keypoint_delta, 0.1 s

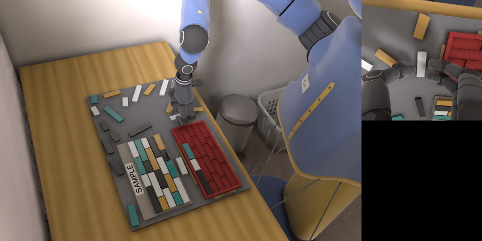R 88 1002 874, 0 100 0, 43 0 -90, 24, tips 0 -24 158, 15 23 160, -15 23 160. Base. Camera 1033, 7 76 64, 100 -9 0

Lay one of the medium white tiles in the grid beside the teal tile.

R500509500t500500500i500499500m500499500
